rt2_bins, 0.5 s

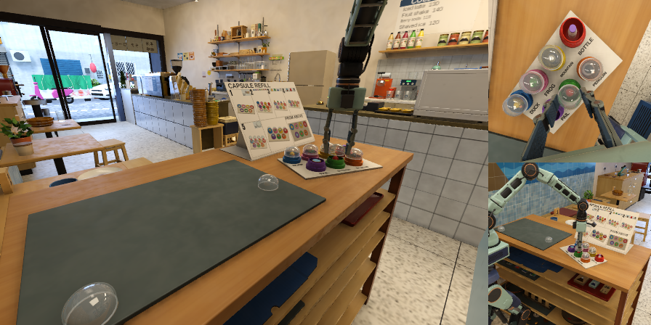R 441 -380 72, 0 -1 -100, -85 -53 0, 51. Base. Camera 135 304 272, 69 -63 -35, -67 -74 1

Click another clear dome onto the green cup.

0 128 128 115 128 128 128 142 128 128 128
